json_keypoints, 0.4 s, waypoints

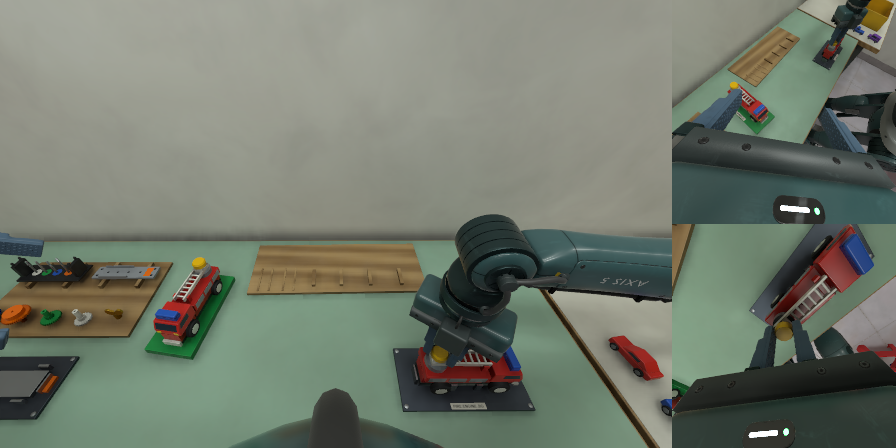R 307 -157 102, 0 1 -100, -57 -82 0, 24. L 290 335 278, 38 -73 -57, -90 -42 -6, 110. Base. Head 0 40. Camera 114 0 510, 77 0 -64, 0 -100 0
{"right": {"points": [307.3, -158.0, 221.8, 319.7, -139.1, 101.8, 294.3, -175.6, 101.7]}, "left": {"points": [244.0, 422.9, 345.9, 231.0, 307.5, 274.2, 348.4, 362.7, 281.9]}, "base": [0.0, 0.0, 0.000], "head": [-0.002, 0.697]}

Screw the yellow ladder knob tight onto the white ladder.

{"right": {"points": [306.4, -157.9, 220.8, 327.0, -154.1, 100.9, 286.8, -160.6, 100.7]}, "left": {"points": [244.0, 422.7, 346.0, 231.0, 307.3, 274.2, 348.4, 362.5, 282.0]}, "base": [0.1, 0.1, 0.000], "head": [0.001, 0.697]}
